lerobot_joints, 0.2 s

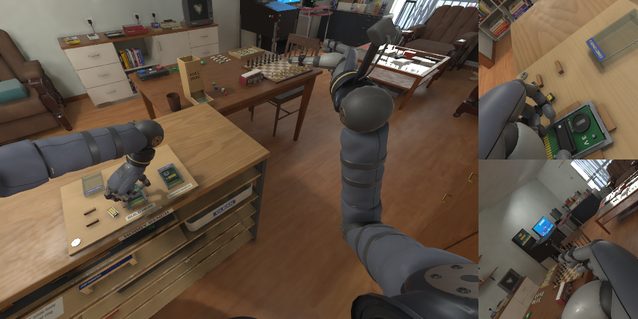R joints 33 26 6 135 1 -79 103, 553 -337 389, 95 32 -1, 32 -94 10, 96, tips 15 -12 123, 21 106 124, 4 106 125, -13 107 122, -28 104 102. L joints 92 16 -110 71 87 -108 165, 567 179 31, 3 2 -100, 37 -93 0, 25, tips 17 -18 107, 17 -74 108, 6 -43 70, -10 -40 62, -21 -39 56. Torso joints 645. Base. Camera 129 -25 530, 68 -22 -70, -30 -95 0
{"right_j1.pos": 32.6, "right_j2.pos": 26.2, "right_j3.pos": 5.9, "right_j4.pos": 135.3, "right_j5.pos": 0.8, "right_j6.pos": -79.3, "right_j7.pos": 103.1, "right_grip.pos": 100, "right_thumb_x.pos": 14.9, "right_thumb_y.pos": -12.0, "right_thumb_z.pos": 123.1, "right_index_x.pos": 21.1, "right_index_y.pos": 105.6, "right_index_z.pos": 124.2, "right_middle_x.pos": 3.9, "right_middle_y.pos": 106.3, "right_middle_z.pos": 125.3, "right_ring_x.pos": -12.6, "right_ring_y.pos": 106.7, "right_ring_z.pos": 121.6, "right_little_x.pos": -28.1, "right_little_y.pos": 104.4, "right_little_z.pos": 102.2, "left_j1.pos": 91.7, "left_j2.pos": 15.9, "left_j3.pos": -110.2, "left_j4.pos": 70.5, "left_j5.pos": 87.2, "left_j6.pos": -107.7, "left_j7.pos": 165.2, "left_grip.pos": 26, "left_thumb_x.pos": 16.7, "left_thumb_y.pos": -18.5, "left_thumb_z.pos": 106.9, "left_index_x.pos": 16.6, "left_index_y.pos": -74.3, "left_index_z.pos": 108.0, "left_middle_x.pos": 6.4, "left_middle_y.pos": -43.0, "left_middle_z.pos": 70.4, "left_ring_x.pos": -10.2, "left_ring_y.pos": -40.3, "left_ring_z.pos": 62.0, "left_little_x.pos": -21.5, "left_little_y.pos": -39.1, "left_little_z.pos": 55.7, "t1.pos": 645.1, "forward.pos": 0.0, "left.pos": 0.0, "turn_left.pos": 0.0}

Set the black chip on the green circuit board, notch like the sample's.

{"right_j1.pos": 32.8, "right_j2.pos": 26.3, "right_j3.pos": 5.9, "right_j4.pos": 135.3, "right_j5.pos": 0.8, "right_j6.pos": -79.4, "right_j7.pos": 103.1, "right_grip.pos": 100, "right_thumb_x.pos": 14.9, "right_thumb_y.pos": -12.0, "right_thumb_z.pos": 123.1, "right_index_x.pos": 21.1, "right_index_y.pos": 105.6, "right_index_z.pos": 124.3, "right_middle_x.pos": 3.9, "right_middle_y.pos": 106.3, "right_middle_z.pos": 125.3, "right_ring_x.pos": -12.6, "right_ring_y.pos": 106.7, "right_ring_z.pos": 121.6, "right_little_x.pos": -28.1, "right_little_y.pos": 104.4, "right_little_z.pos": 102.2, "left_j1.pos": 98.5, "left_j2.pos": 15.3, "left_j3.pos": -115.2, "left_j4.pos": 72.1, "left_j5.pos": 94.1, "left_j6.pos": -106.7, "left_j7.pos": 164.7, "left_grip.pos": 25, "left_thumb_x.pos": 16.7, "left_thumb_y.pos": -18.7, "left_thumb_z.pos": 106.9, "left_index_x.pos": 16.1, "left_index_y.pos": -74.3, "left_index_z.pos": 108.0, "left_middle_x.pos": 6.4, "left_middle_y.pos": -43.4, "left_middle_z.pos": 73.4, "left_ring_x.pos": -10.3, "left_ring_y.pos": -40.4, "left_ring_z.pos": 64.7, "left_little_x.pos": -21.5, "left_little_y.pos": -39.1, "left_little_z.pos": 57.5, "t1.pos": 644.4, "forward.pos": 0.0, "left.pos": 0.0, "turn_left.pos": 0.0}
